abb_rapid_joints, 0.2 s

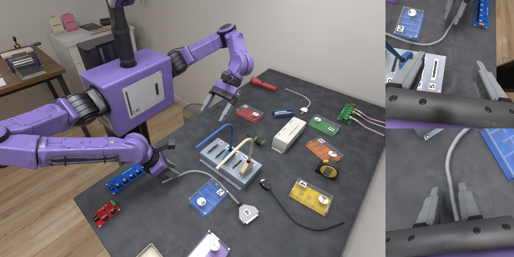R joints 140 64 36 137 91 44 -18, 403 -129 49, 22 50 -84, 91 -41 0, 30. L joints 132 61 62 119 127 65 -70, 416 88 191, -4 -71 -70, -100 7 -1, 80. Torso joints 620. Base. Camera 768 -433 681, -49 56 -67, 76 65 -1
T_ROB_R: MoveAbsJ [139.7,63.8,36.1,136.9,90.9,44.2,-17.8], vmax, fine, tool0;
T_ROB_R: g_MoveTo 30.2;
T_ROB_L: MoveAbsJ [131.7,61.1,61.5,119.3,127.0,65.4,-69.9], vmax, fine, tool0;
T_ROB_L: g_MoveTo 79.9;
Set_torso [619.6];
Set_base [0.0,0.0,0.0];

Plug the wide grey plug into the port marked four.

T_ROB_R: MoveAbsJ [134.9,55.7,39.8,134.0,90.0,38.8,-9.1], vmax, fine, tool0;
T_ROB_L: MoveAbsJ [131.7,61.2,61.5,119.3,127.0,65.5,-70.0], vmax, fine, tool0;
